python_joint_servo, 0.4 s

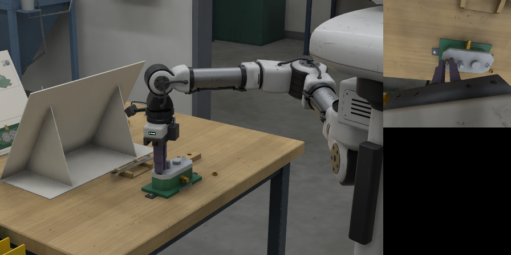R joints 39 100 -88 99 -80 91 29, 744 102 70, 0 0 -100, 53 -85 0, 12. Torso joints 596. Base. Camera -402 1027 683, 70 -63 -33, -67 -74 0
arm.servo_j([0.681, 1.748, -1.528, 1.736, -1.389, 1.581, 0.504])
arm.gripper.move(0.012)
torso.move(0.596)
base.move(0.000, 0.000, 0.000)

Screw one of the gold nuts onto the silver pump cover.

arm.servo_j([0.678, 1.790, -1.569, 1.732, -1.352, 1.530, 1.380])
arm.gripper.move(0.000)
